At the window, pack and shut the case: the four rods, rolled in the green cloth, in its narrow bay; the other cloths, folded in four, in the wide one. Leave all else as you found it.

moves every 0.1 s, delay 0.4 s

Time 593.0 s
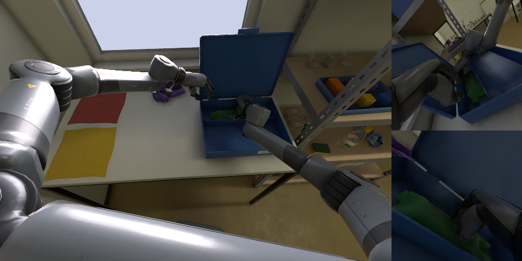C557 R554664387498595531493469595000t524544581i523547624m506544575r487540567e590601270 L512632379534594503406534491020t517472623i525435625m506435625r486435621e422562316 E510556

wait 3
R500499500
R500497499500500501500
R500494498501501501500
R500493497
R500495495502500500500
R501496492503500500500
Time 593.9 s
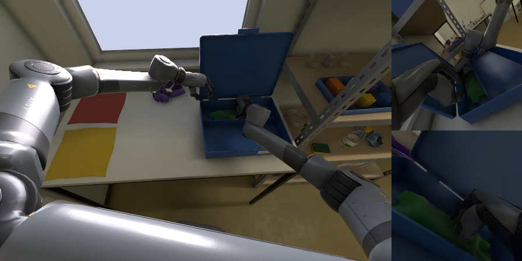C557 R554663387498595531494469595000t524544581i523547624m506544575r487540567e590601270 L512632379534594503406534491020t517472623i525435625m506435625r486435621e422562316 E510556

R501498491504500500500
R500498492
R499500493502500501500
R500500496
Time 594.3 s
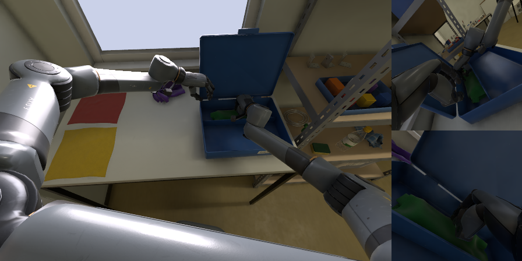C557 R554661386498594533494467594000t524544581i523547624m506544575r487540567e591601268 L512632379534594503406534491020t517472623i525435625m506435625r486435621e422562315 E510556

R500500498501500500500
hold
hold
hold
